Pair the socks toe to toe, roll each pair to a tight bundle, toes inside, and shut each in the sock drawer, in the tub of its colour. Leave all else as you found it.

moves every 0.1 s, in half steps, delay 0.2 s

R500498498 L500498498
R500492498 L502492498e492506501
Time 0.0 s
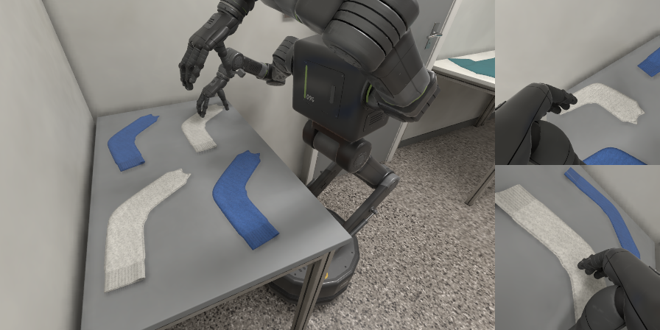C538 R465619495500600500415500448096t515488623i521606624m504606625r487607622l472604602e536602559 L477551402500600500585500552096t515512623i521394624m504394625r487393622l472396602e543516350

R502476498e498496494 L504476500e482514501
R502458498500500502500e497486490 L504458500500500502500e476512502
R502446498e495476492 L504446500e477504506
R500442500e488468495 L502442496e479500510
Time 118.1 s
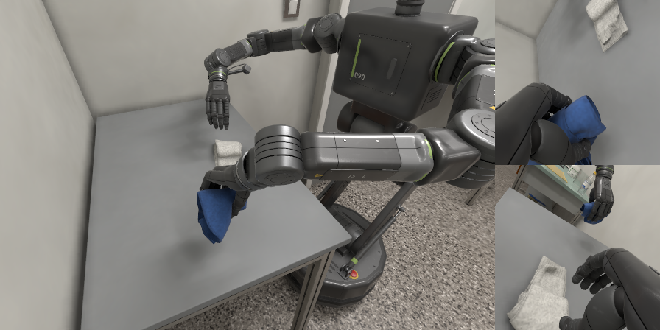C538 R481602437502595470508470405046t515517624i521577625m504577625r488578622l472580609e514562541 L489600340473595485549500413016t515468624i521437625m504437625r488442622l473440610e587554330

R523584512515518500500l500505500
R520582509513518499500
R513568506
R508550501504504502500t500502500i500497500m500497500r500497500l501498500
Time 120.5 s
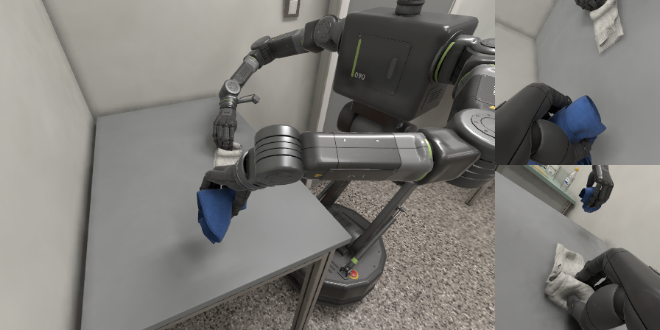C538 R485624435497588453496453412005t517543620i520565625m504563625r487560622l472561609e521574544 L489600340473595485549500413016t515468624i521437625m504437625r488442622l473440610e587554330

R504490491496498500500l500498500
R503476484522496501500i498472488r500497500
R502466481537494501500t503531481i498472488m502485494l500499500
R504466482542494499500r500497500l500499500
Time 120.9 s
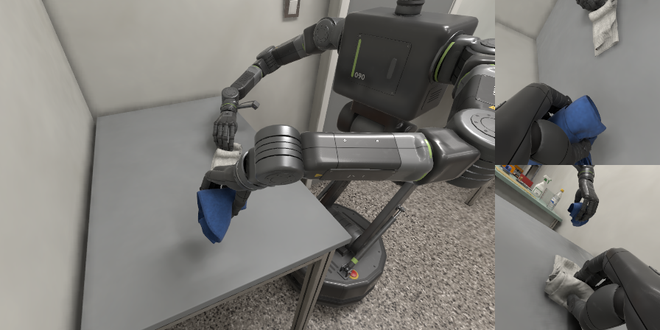C538 R485624434498583444497444417005t518544620i522565626m503563626r487559622l472559609e522576543 L489600341473595485549500413016t515468624i521437625m504437625r488442622l473440610e587554330

R504468480551496498500t502533480i494473489l500499500
R503470477557496499500r500498499l500499500
R502472475561496500500i498472488
R503476469574494502500m500486494r500498500l500499500
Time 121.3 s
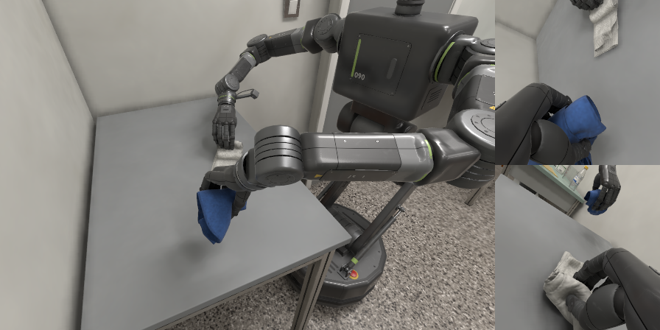C538 R485619431500596472500472404005t519542621i521564626m505561625r487556622l472558609e511566536 L489600340473595485549500413016t515468624i521437625m504437625r488442622l473440610e587554330

R503480462586492503500t502533481i499473489m500487494l500499500
R504486456596490505500t502532482i499475490m500488495l500499500
R507498455602490507500t501530484i498477491r500499500l500499500
R510508456594488509500t500529486i494480492m501490496r500498500l500498500
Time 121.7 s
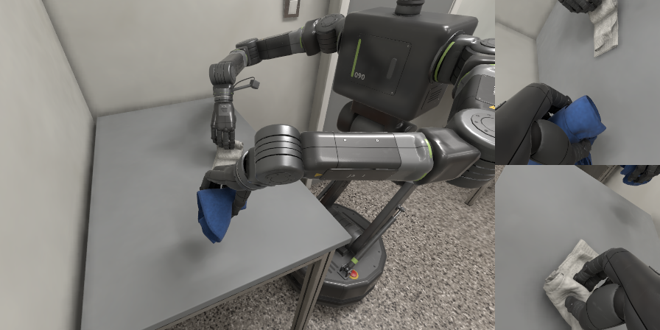C538 R485615427499597524505524403005t519540622i523562626m504559625r487555622l472556609e497566509 L489600340473595485549500413016t515468624i521437625m504437625r488442622l473440610e587554330

R512518462579488508500t499526488i492484494
R511526470554488506500t500523491i497484495m500493498e510492371
R508532477527490503500t500520492i499486496m500494498
R506526487508492501500t500519493i499488496m500495498l500501500
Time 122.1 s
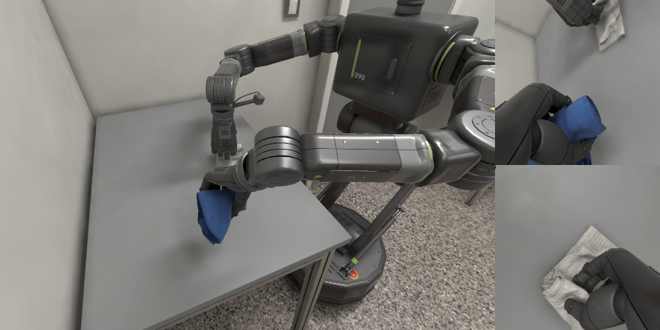C538 R486616421491567574508574433005t518538624i522560626m504558625r487553622l472555609e495564475 L489600340473595485549500413016t515468624i521437625m504437625r488442622l473440610e588554330

R504512495t499510496i499493497m500498499r500504500l500504500
R503498499t498498500i500500499m500503500r500509500l499507500
R502492496t498493500i500504499m500506500r500511500l500509500
R503492488t498494500i500503500m501504500r500507500l500507500
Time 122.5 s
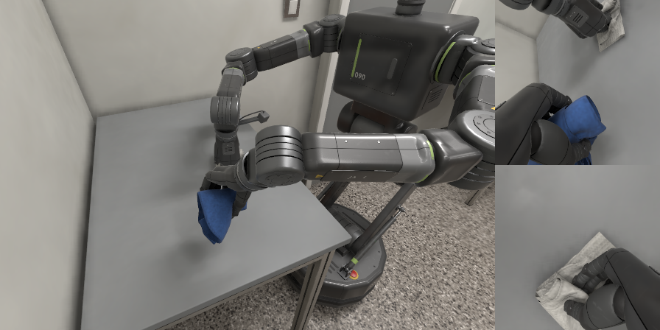C538 R486620418487561578510579439007t517537624i521560626m504558625r487555622l472557609e496564471 L489600340473595485549500413016t515468624i521437625m504437625r488442622l473440610e588554330

R505490478t498492500i500506500m501507500r500506500l501508500
R508490471t499495500i500504500m500504500l501505500
R508488466t500496500i500504500m500504500r501504500l501505500
R509486465
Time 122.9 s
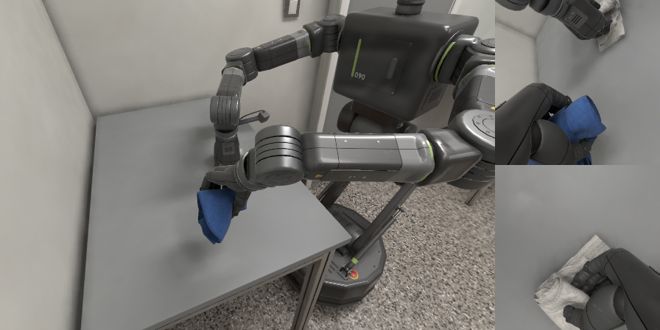C538 R487619415487562578510579439022t515528624i521565625m504565625r487565622l472567609e497563467 L489600340473595485549500413016t515468624i521437625m504437625r488442622l473440610e588554330

R507482464m500501500
R505468478484500497500t500496500i500505500m500504500r500505500l500505500
R499448506453502493500t500491500i500510500m500509500r500510500l500509500
R493438536426502490500
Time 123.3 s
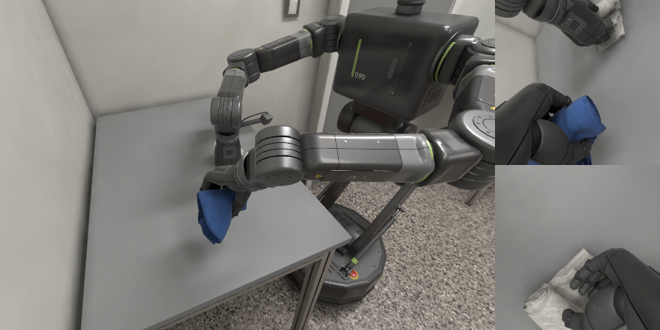C538 R488616408487562577510579439027t515526624i521568625m504568625r488568622l473571609e498562462 L489600340473595485549500413016t515468624i521437625m504437625r488442622l473440610e588554330

R493446556412502488500i500505500
R492458564408502486500m500502500e509526709
R491468566406502485500
R492474564411502485500
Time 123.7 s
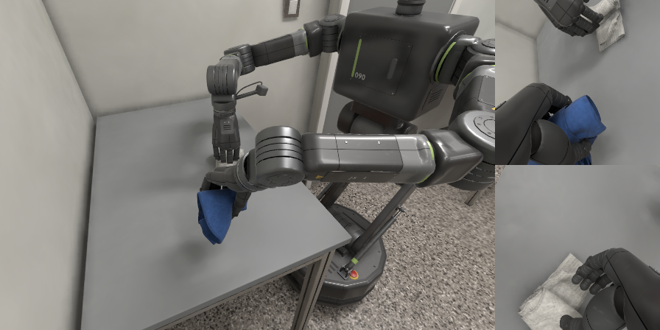C538 R487607412493592538514539409044t515517624i521577625m504577625r488578622l473579609e495565497 L489600340473595485549500413016t515468624i521437625m504437625r488442622l473440610e588554330

R494478563414502487500
R494482550432504490500
R494490528463504495500
hold
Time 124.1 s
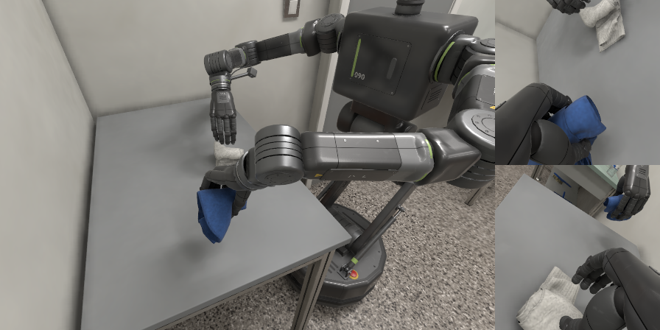C538 R486602423503598480514480403045t515517624i521577625m504577625r488578622l473579609e507568529 L489600340473595485549500413016t515468624i521437625m504437625r488442622l473440610e588554330

hold
hold
hold
hold
